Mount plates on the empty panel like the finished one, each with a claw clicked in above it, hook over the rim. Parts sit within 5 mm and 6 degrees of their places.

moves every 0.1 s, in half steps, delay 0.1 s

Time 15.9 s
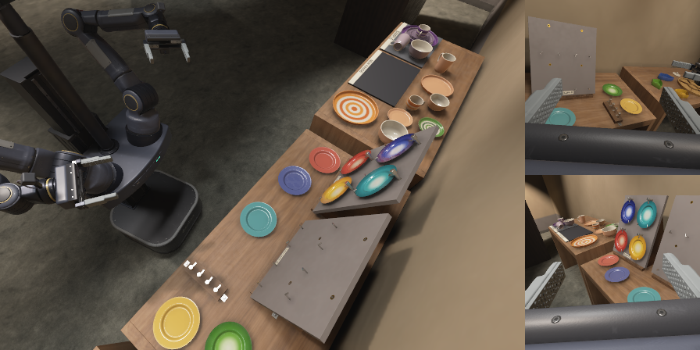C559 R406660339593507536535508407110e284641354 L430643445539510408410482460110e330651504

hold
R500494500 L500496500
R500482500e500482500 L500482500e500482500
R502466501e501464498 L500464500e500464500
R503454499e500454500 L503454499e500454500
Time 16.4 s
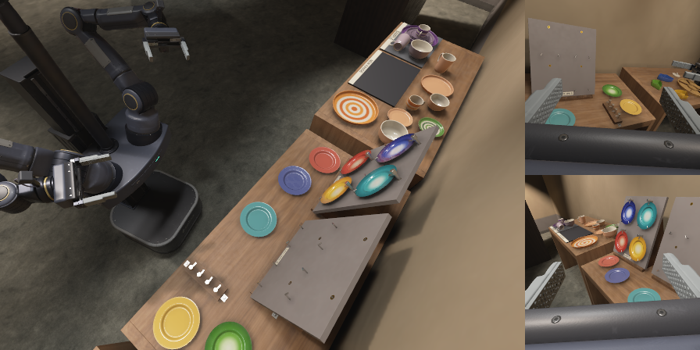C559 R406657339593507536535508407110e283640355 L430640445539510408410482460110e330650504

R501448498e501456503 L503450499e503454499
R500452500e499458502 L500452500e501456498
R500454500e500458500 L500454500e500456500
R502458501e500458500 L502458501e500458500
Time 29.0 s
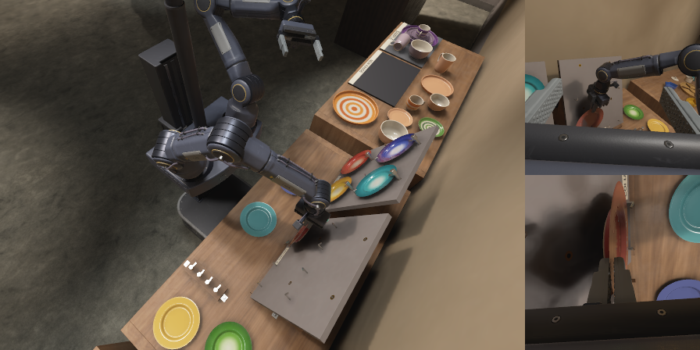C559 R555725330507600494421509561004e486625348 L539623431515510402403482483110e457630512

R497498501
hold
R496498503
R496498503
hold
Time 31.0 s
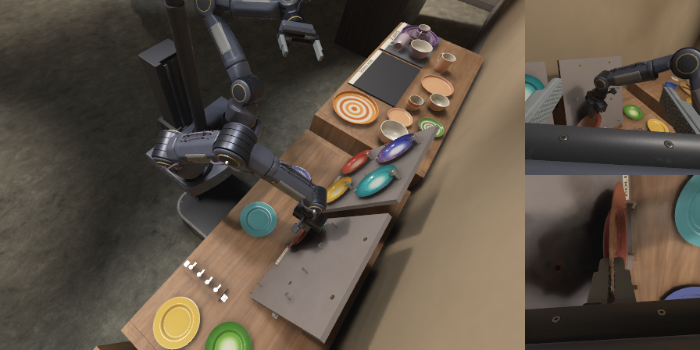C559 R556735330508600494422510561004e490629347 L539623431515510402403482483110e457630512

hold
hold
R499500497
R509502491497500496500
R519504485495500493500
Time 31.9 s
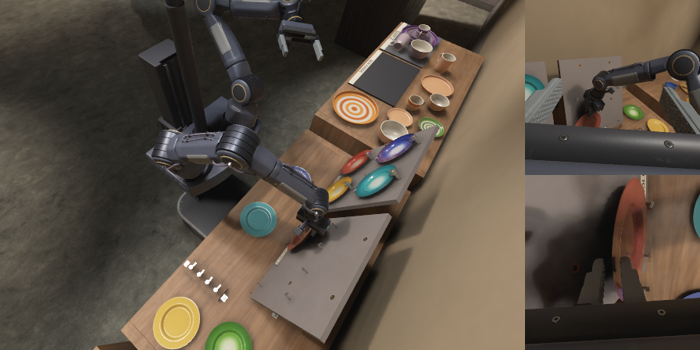C559 R561736326513599490422517561017e492632347 L539623431515510402403482483110e457630512

R498466499
R491460504
R491472504
R494490503
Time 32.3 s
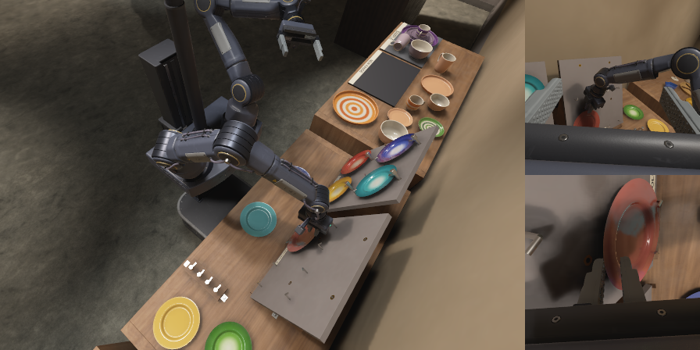C559 R562730325516598487423521560017e489628348 L539623431515510402403482483110e457630512

hold
hold
R472498497500500496505 L500530500502500501460
R444500490499502493500 L507564499504500505460
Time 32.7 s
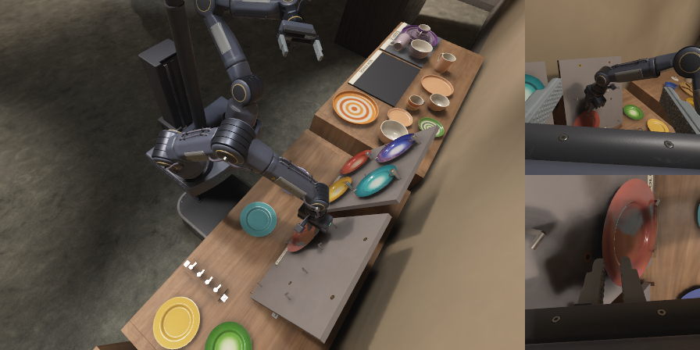C559 R561729326516598487423521560017e489627348 L539623431515510402403482483110e457630512

R415508477497508489500 L513594498509500514460
R397518463494512486500 L518614496515500524500
R389524454493514483500 L523626492521498532500
R388526451493514483500 L526630489526498537500e559444475
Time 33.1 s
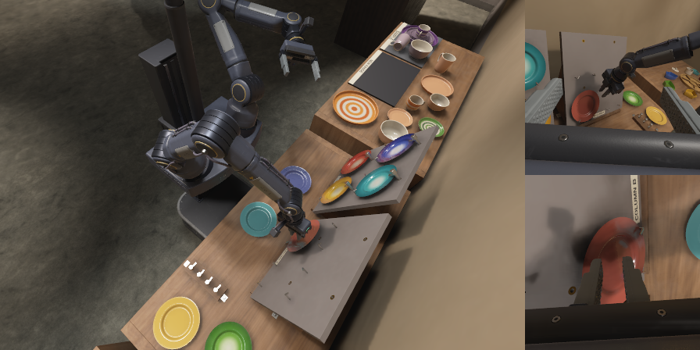C559 R542732320524596483429529564022e479619347 L543645430513519403406471482110e460627512

R388528451494514486500 L526630489529496538460e576440468
R389528454493516487500 L525628491530494541460
R387528453492518489500 L526630494532490542460
R390528455492518489500 L525628495530488541462
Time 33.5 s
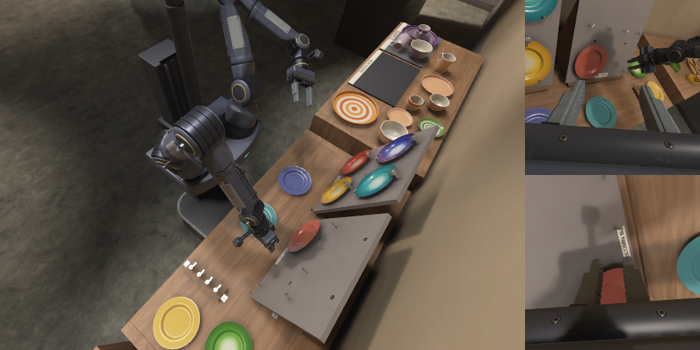C559 R518738310532591475440540570022e470615345 L549673427507542409419450470053e476614505

R388528456491520491500 L523626499530486541500
R383528455490522493500e500516470 L520630504531484539500
R386528459489522494500e498522461 L518628509528480536500
R379530460488524496500e502532454 L513630514525478534500
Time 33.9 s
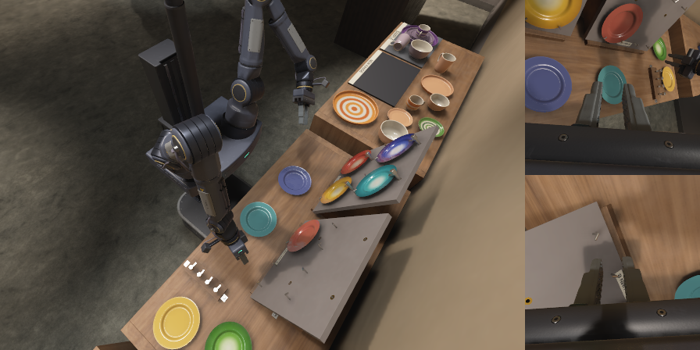C559 R494744300534587464454548575022e469616341 L554701428500562421440437450022e503604488

R381530463488524498500 L511628517522476530500
R378530464488526498500 L508628523521472529500
R380532465487526500500 L505626525516470525500
R381534468486528501500 L499624527514470521500
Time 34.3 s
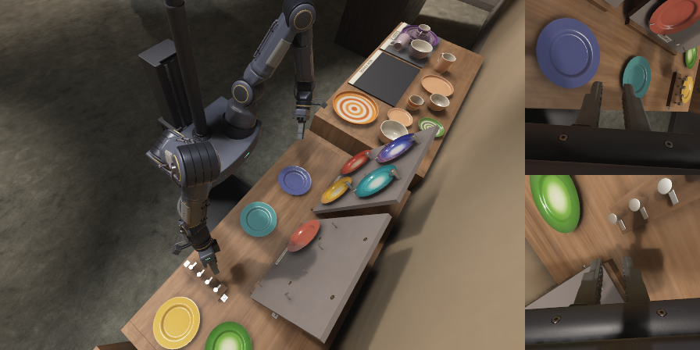C559 R469751292527583451469556577022e469625329 L557728431499573432467435431022e535608466

R381540468483528502500 L497624526510470519500
R388546467482528504500 L497622523507470517500e612620481
R396558465485526503500 L497620519503468515500e600632492
R412570466489524503500 L496616512500470513500e580636502
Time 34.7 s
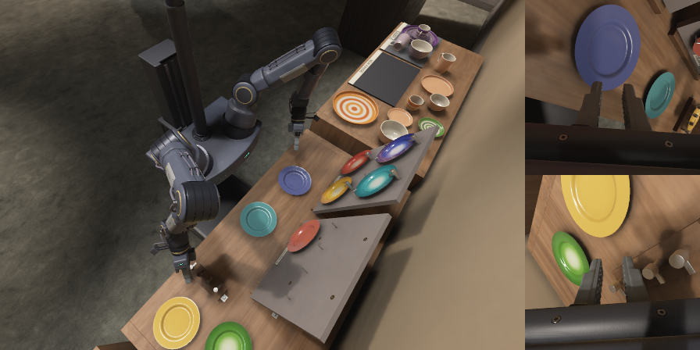C559 R444761285514577437484564575022e468642314 L557756436503577437492437423022e562631458

R441570471494518499500 L497598501497478510500
R472560476496510498500 L499572493497488505500
R488536484 L501540494499494502500
R497512496500502500500 L499512497
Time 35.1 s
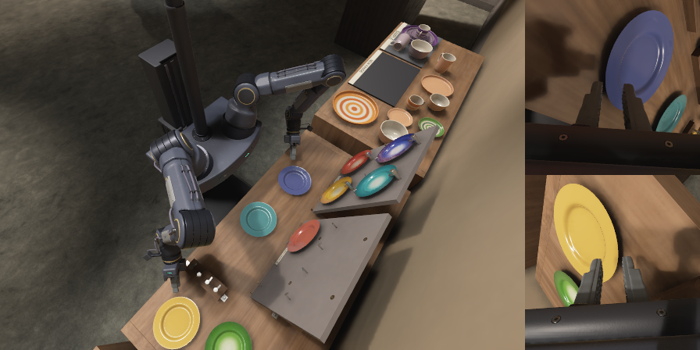C559 R433775279507574433492568573022e465662304 L556775436506576436507436424022e575655459

hold
R499498502
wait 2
R500498500 L499498502
hold
R500498500 L499498502
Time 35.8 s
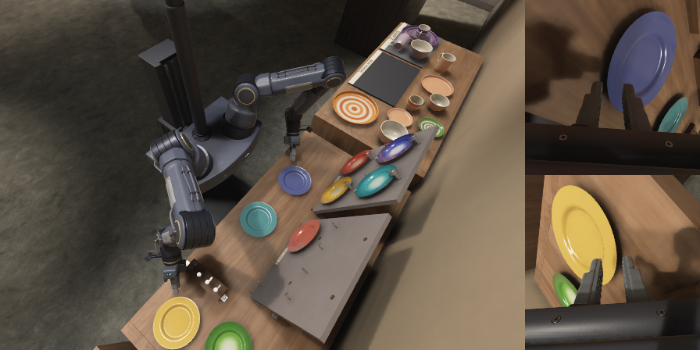C559 R433775279507574433493567574022e465664304 L556775436507577436508436424022e576657459

hold
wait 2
L498514490
L501530478
L501540469
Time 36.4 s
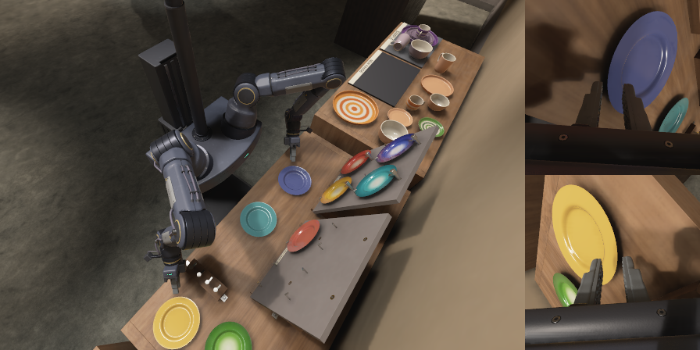C559 R433775279507574433493567573022e465664304 L556777434507577436508436424022e576658459

L502538467
L500524470
L500510475
L501502485
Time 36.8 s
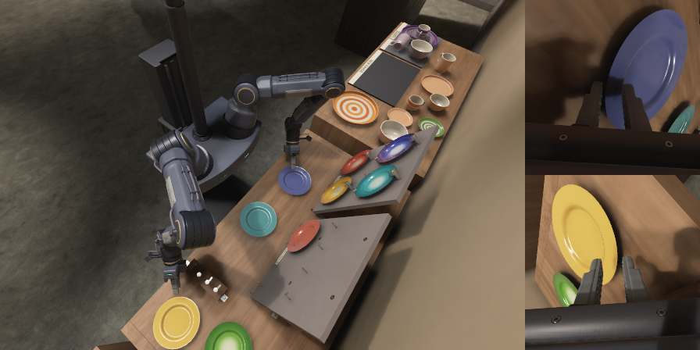C559 R433775279507574433493567574022e465664304 L557784428507577436508436424022e578666455

hold
hold
L500500500500500500478
hold
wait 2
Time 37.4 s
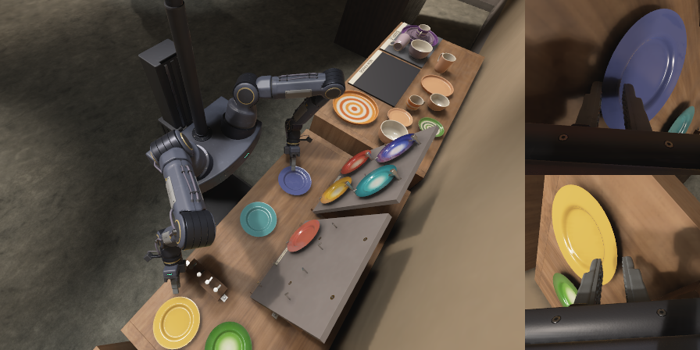C559 R433775279507574433493567574022e465664304 L557784426506577437508436423022e578665453

hold
hold
hold
hold
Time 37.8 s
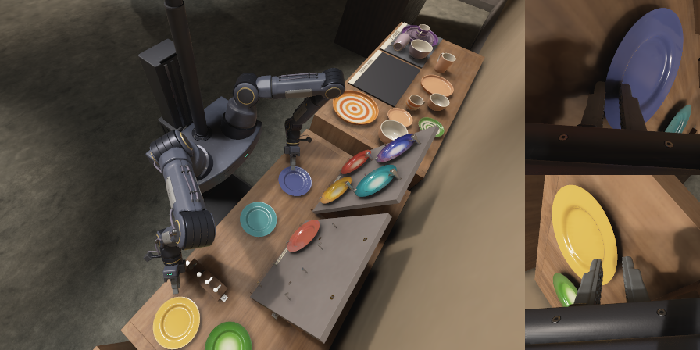C559 R433775279507574433493567574022e465664304 L557783426507575435507434425015e578666454

L498480504
L498454504e486442488
L499430506e475416491
L498418504504502500500e466400495
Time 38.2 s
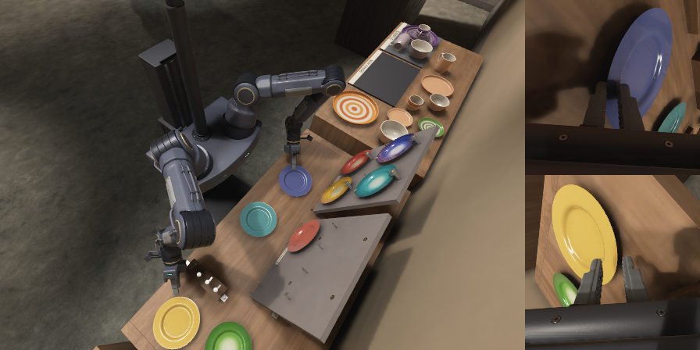C559 R433775279507574433493567574022e465664304 L557778426507575434507434425011e577661454

L499412493504508497500e454392493
L502408476503518495500e441388487
L506416442502534488500
L509416407496548482500
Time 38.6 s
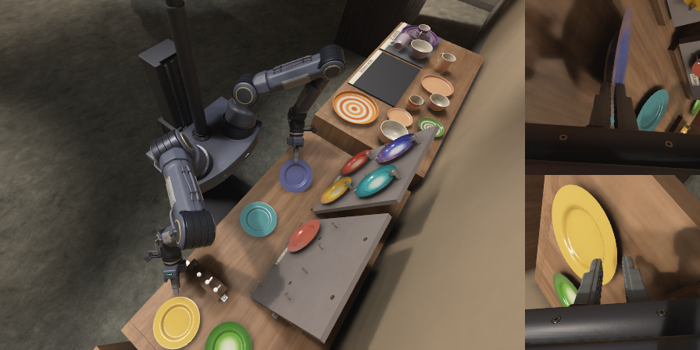C559 R433775279507574433493567573022e465664304 L558760423504576435501435424004e568639453

L512418389491552479500
L514422389488550480500
L517422389486548479500
L517422391485546478500
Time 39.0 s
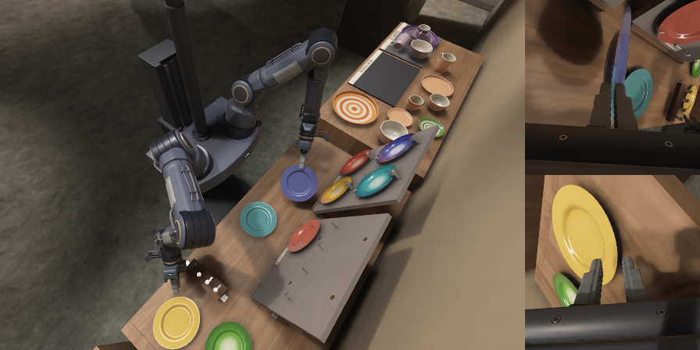C559 R433775279507574433493567574022e465664304 L560744402490573433465434433004e555623446

L517420393483544477500
L518416394484544475500
L519416397485542474500
L522414400484542471500
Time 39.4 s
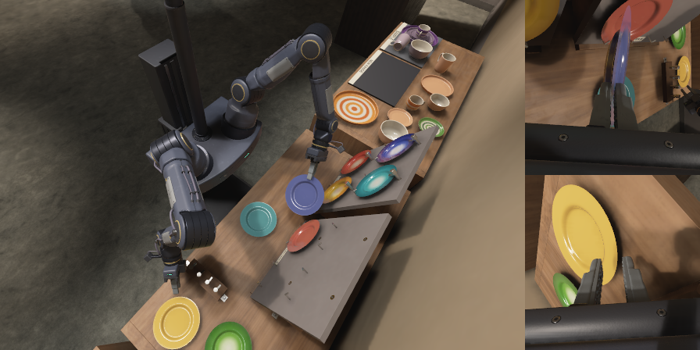C559 R433775279507574433493567574022e465664304 L564727378478569431435437457004e546617441

L523412401483544468500
L525412407485542469500e483500464
L527406408484544466500
L527406412483544464500
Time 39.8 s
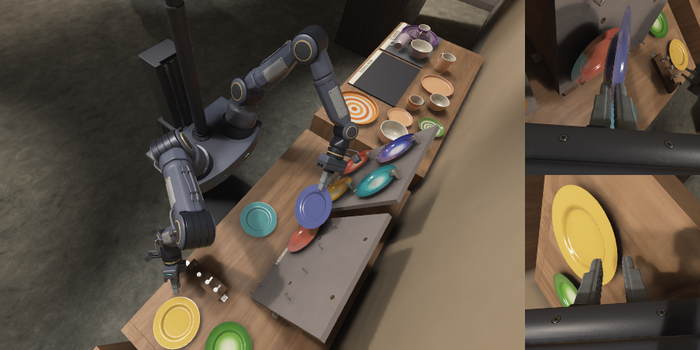C559 R433775279507574433493567574022e465664304 L569709357471567432413451488004e542616434

L530404414484544462500
L533406418485546460500
L533412422486546458500
L532432436486542463500
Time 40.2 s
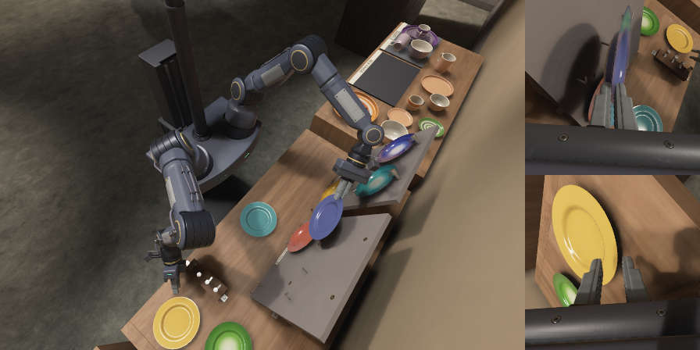C559 R433775279507574433493567574022e465664304 L575689337467570436406478525004e541619425

L530458448487534468500
L526488464489522478500
L517498482492510489500
hold
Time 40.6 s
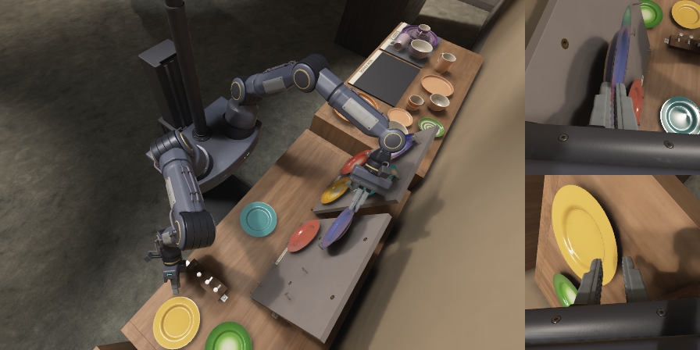C559 R433775278507574433493567574022e465664304 L581680326468572439413502549004e544628416

hold
hold
hold
L504510497
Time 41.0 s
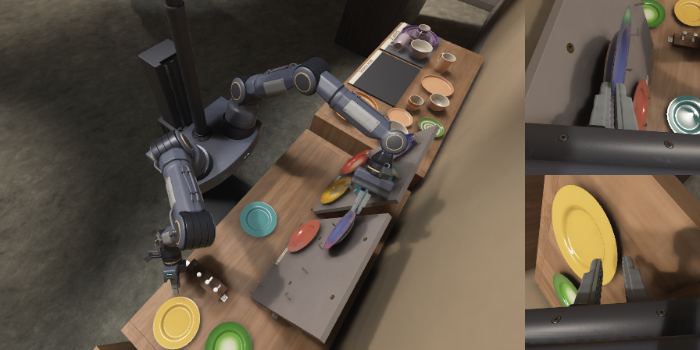C559 R433775279507574433493567574022e465664304 L582680325468572439413504550004e545629416

L510522494
L506528497
L501526503
L494522508
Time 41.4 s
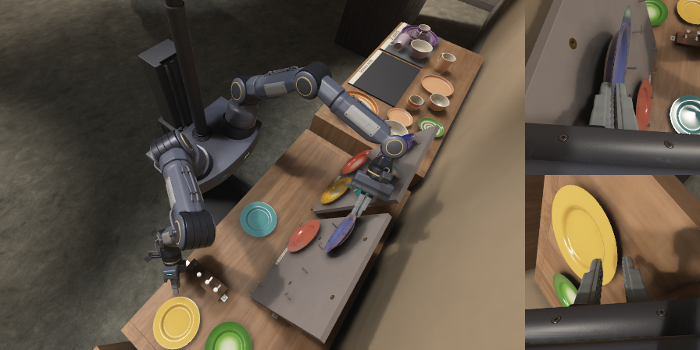C559 R433775278507574433493567574022e465664304 L583685323468572439413504550004e546631414

L493520510
L494510506
hold
L498498504
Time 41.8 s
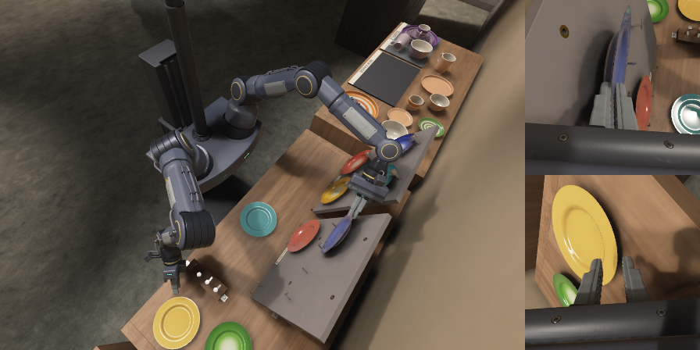C559 R433775278507574433493567574022e465664304 L582689324468572438413504550004e546631415

hold
R500500500 L498498504500500500513
R499514488
R501528478 L499498502
R503536470 L505500498501492498500
R503536465 L512500495504484497500
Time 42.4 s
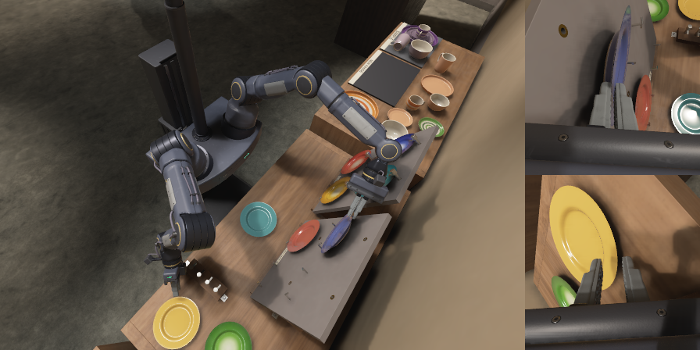C559 R433778276507574433493567574022e465666303 L582689324468573439413504550004e546631415

R502524467 L515502492505478498500
R502510476500500500478 L516504491506474497500
R502502488 L517506489506474497500
R500498496 L515502492506474497500
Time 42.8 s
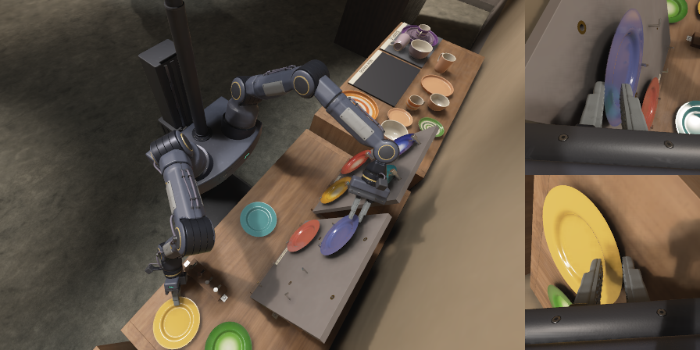C559 R434784269507574433493567574021e464670302 L585690322479575438407504536017e543629413

L512492502504480497500
L508478515504488497500
L503472524
L500470525
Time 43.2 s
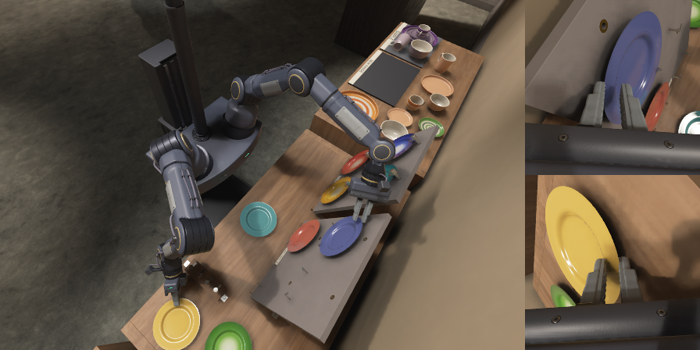C559 R434783268507573432493569572013e464671302 L588688322490578438403505522017e540627413

L499480518
hold
R501504503506500501500
hold
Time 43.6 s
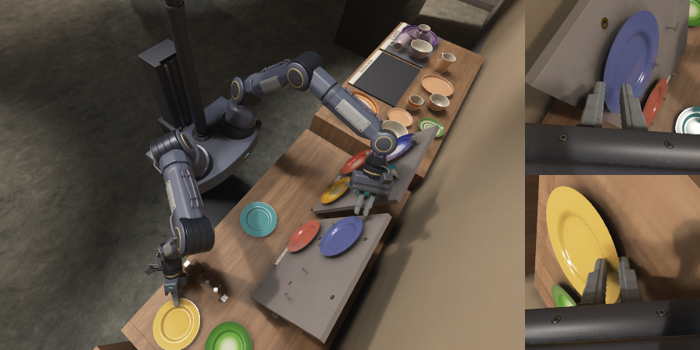C559 R434783268507572431493569572013e464671302 L589685325490578439403505522017e539624415

hold
R500480504 L476500519500496509505
R500454504 L451506540501490519500
R500432504 L433528557504486531500e482466533
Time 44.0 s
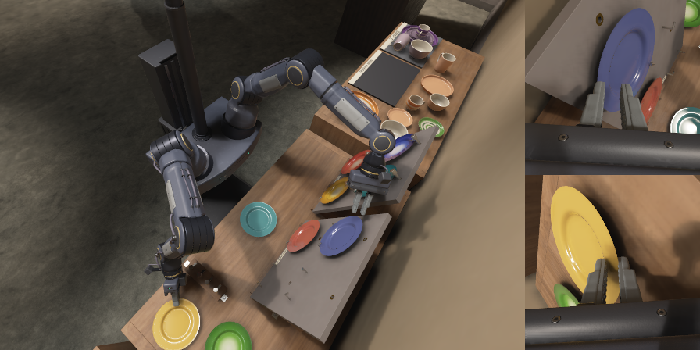C559 R434780267507573432493569572011e464669302 L585685327488578438402501520017e538623416

R499416506 L426558567507484542500e493478530
R503404506507506495500 L425580569508484548500e507490524
R509402509508516489500 L431586565509484543500
R523408508513530480500 L435592563510484540500
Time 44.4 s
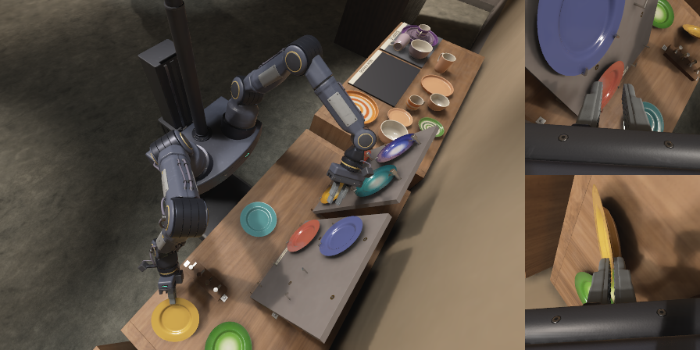C559 R434762268506574433497567574004e462650307 L570698341472575440405470508022e536617424

R540416510519544474500 L437594562513484539500
R553428515520552472500 L440594561514484537500
R563438518519554474500 L441594559516484534500
R571446520518556475500 L441596559518482530500
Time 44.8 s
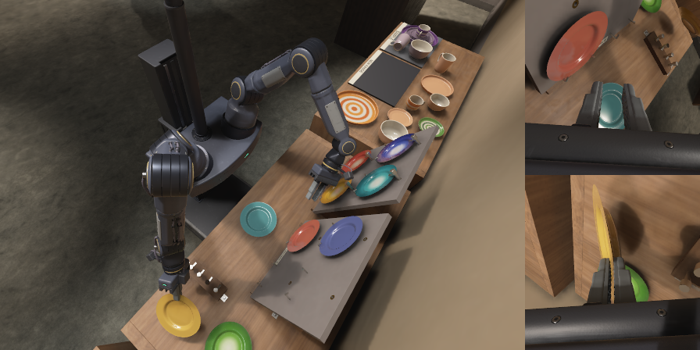C559 R443746270500582443534554577003e456625322 L557719353459571443417445492022e542620425

R577450521518558475500 L442596557518480526500
R584452525518560475500 L444598558520478522500
R586454526516558475500 L445598557522478519500
R590456528513558475500 L444600554521476516500e529548475
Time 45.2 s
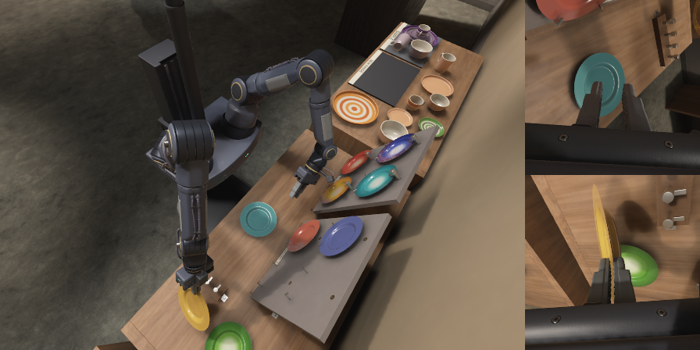C559 R460735275493590457573534559003e466616339 L545740365454571446431433471022e548627422

R595458530515558476500 L443602551522474514500
R598462532515558476500 L447604544523472512500
R601464532515558476500 L452604535522474510500
R603468533515558476500 L462590520515482506500
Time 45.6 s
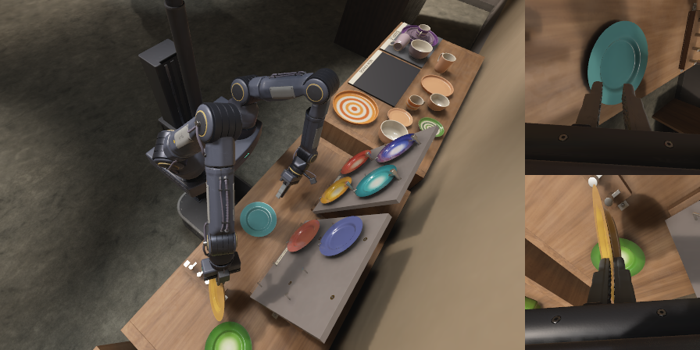C559 R481727281494595471596513524003e480617354 L533763375457575449446434448022e556639417

R605470533517560477500 L474568506508490502500
R606474534519560478500 L486538501
R606482532518560480500 L496512500500498500500
R599494526517560482500
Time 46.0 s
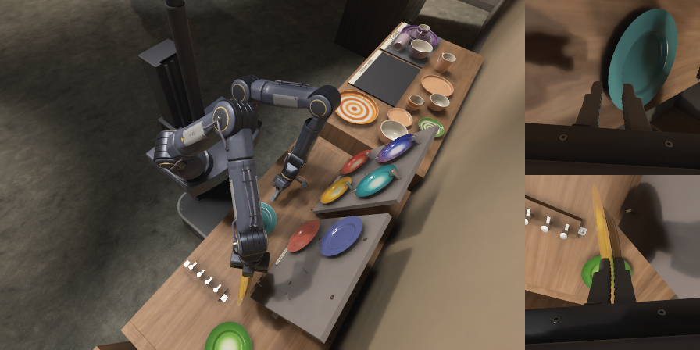C559 R505721288500599485598497480003e489622362 L529775377459577451451436441022e561653414

R593506521517558482500
R574520510512550486500
R545528501506538492500
R519520499502522496500
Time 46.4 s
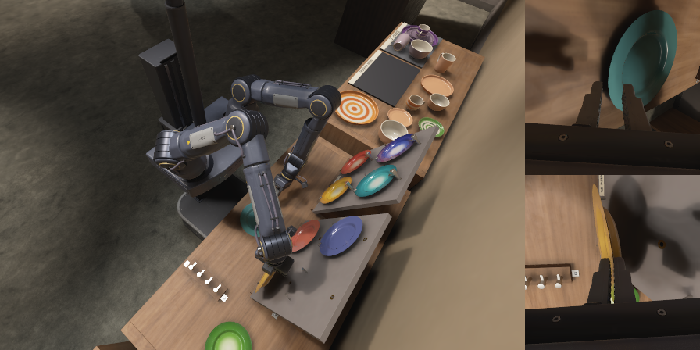C559 R523724291507600494582491444003e496629361 L529775377459576450452436441022e561653414

R504506500
hold
R497498501
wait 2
R503510495
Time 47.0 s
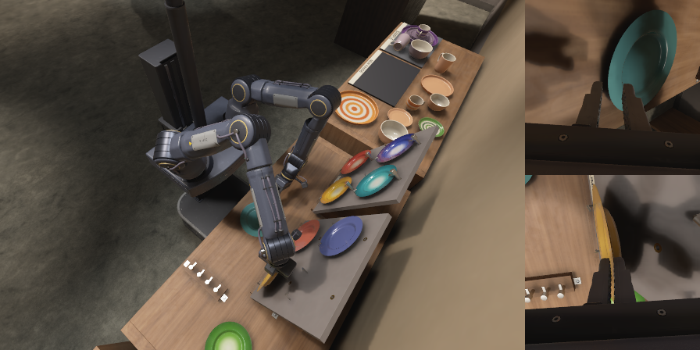C559 R525726291508600494578490439003e498632361 L529775377459576450452436441022e561653414

R507524490
R506528494
R499526502
R493522505e509514500
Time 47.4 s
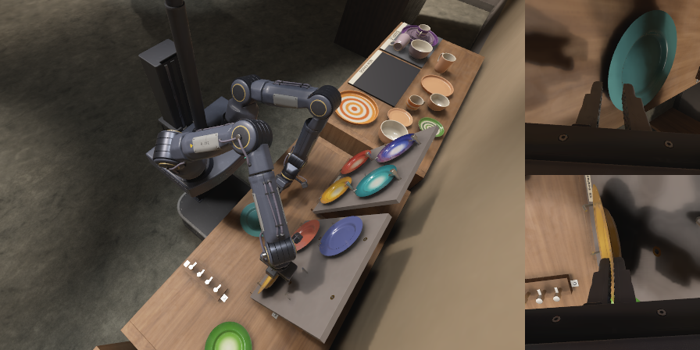C559 R526730289507600494578491439003e499635359 L529775377459576450452436441022e561653414

R490520506
R493512505
hold
hold
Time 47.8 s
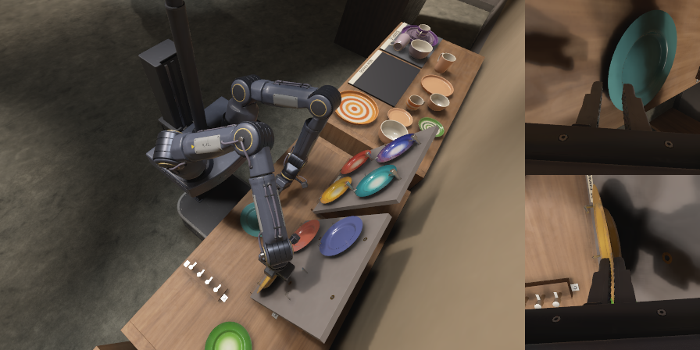C559 R525735290508600494578490439003e501637359 L529775377459576450452436441022e561653414

hold
R498498499500500500514 L491514491
R501498498498500499500 L483530482
R509502491496500495500 L479538475e495542470
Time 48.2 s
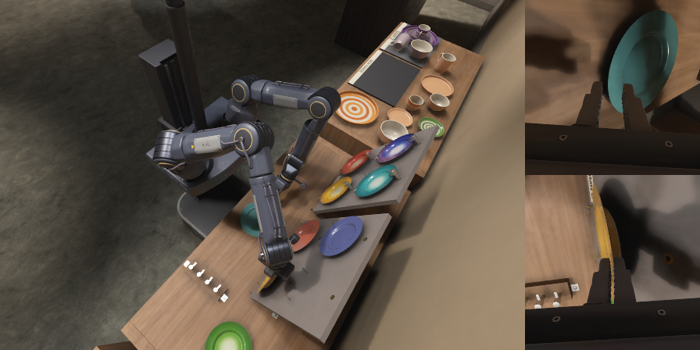C559 R525735290508600494578490439003e501637359 L528777375459576450452436441022e561654414

R519504485495500493500 L477536474
R524506481494500490500 L479524475
R523504483494500490500 L482510479501500498478
R517494489495500493500 L490502490
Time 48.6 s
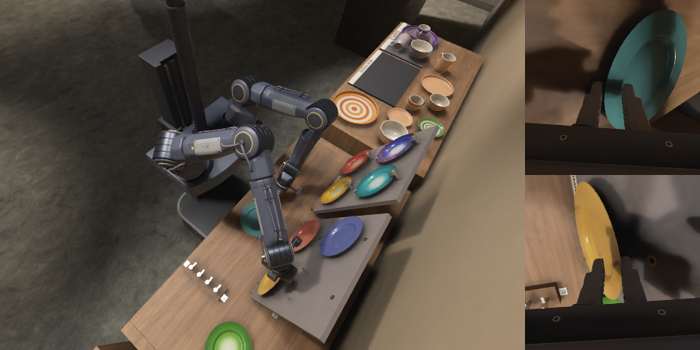C559 R529736286513599490578484439017e501638357 L523784370459577450452436441022e560662408

R508480493494500494500 L495500497
R500466500
R492460507
R492474507
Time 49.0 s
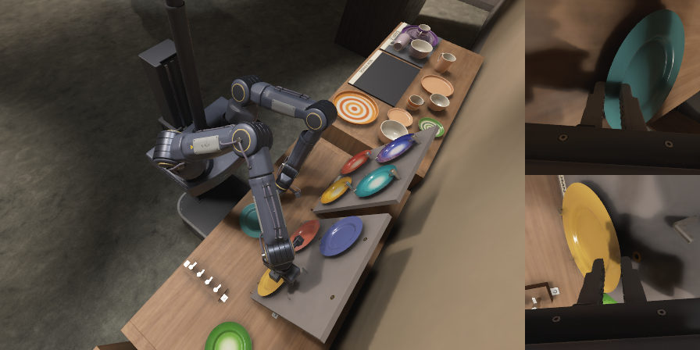C559 R531731285516598487577479440017e500636358 L522783369459576450452435441016e560662407

hold
L500504504504500497500
hold
R494498503501502498526 L500500504
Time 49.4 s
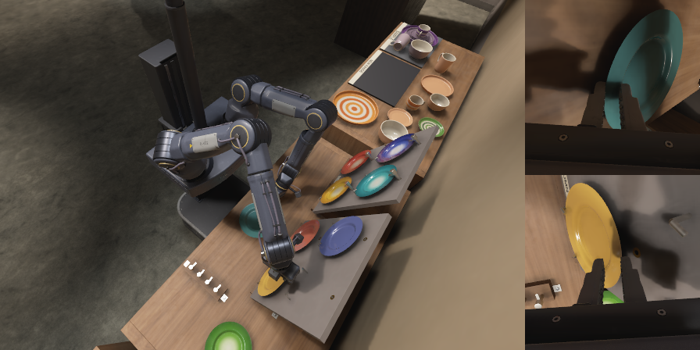C559 R530729286516598487577479440017e499634359 L522783369458575449452434442015e560663408

R478498511506508494500 L500482504
R456502519508516489500 L501458503
R426514524516524479500e456460472 L502436505
R406528527525532470500e436456441 L501420503
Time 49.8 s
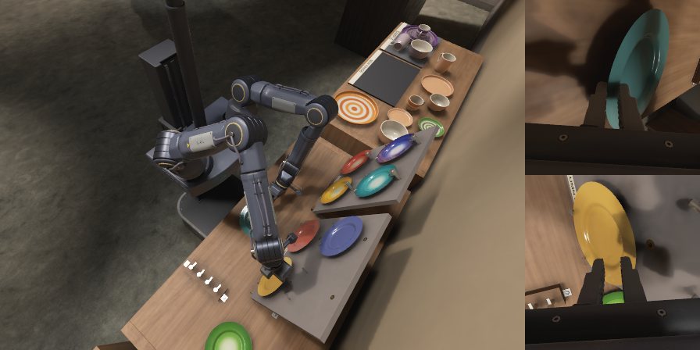C559 R524730288521597490571478433021e495630358 L522777368458575449452434442011e560658409

R395538523529538468500e424464418 L501408494500502496500
R393542522530540469500e422480408 L502404479495506493500
R395540523530540473500e429498412 L510410448488514489500
R389540520531542476500e434512415 L513406416479524484500
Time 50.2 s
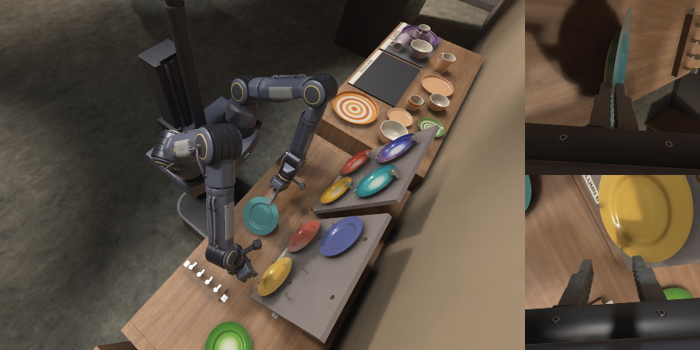C559 R502738293542591501543481412043e480623343 L523758365459575448448434446004e554641414

R390540518527542478500e441524420 L515412399475528484500
R392538519524544481500e445530425 L518416399475526484500
R389538520522548485500e446536428 L521414398473524483500
R390536518518550487500e446542432 L522416403474524481500
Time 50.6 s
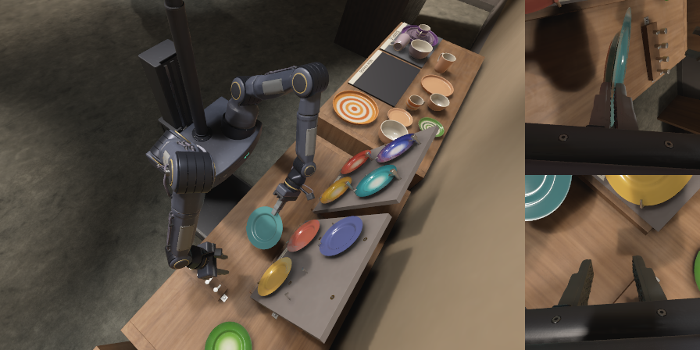C559 R479747297557582501510495401043e466627325 L527740343457571444432434469004e543630413

R387536516513554489500e440548434 L526414405473524479500
R384538517508556489500e434556433 L528410406473524479500
R389538516504554488500e428566436 L529410411474524477500
R393540513498552490500e421576440 L532406411473524474500
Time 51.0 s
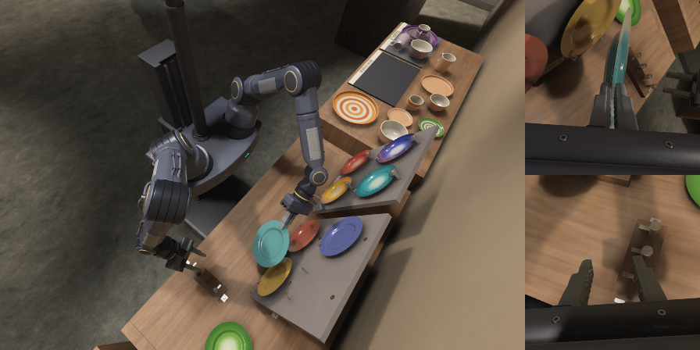C559 R454755301562577484470505405043e453637311 L532721323457566439419442495004e537627410

R416540509493536496500e437572453 L534404416474524472500
R445538505490518502500e461562468 L538404421475524471500
R473524504492508502500 L543400423472526467500
L545404429473526465500
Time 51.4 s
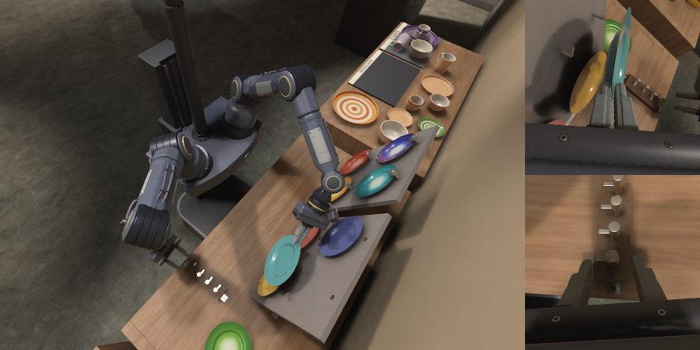C559 R439764302558574467449501414043e439652301 L539702304459564436410462520004e533628406

L548404432472528463500
L546418440474526463500
L539444453478522470500
L529470468485516478500
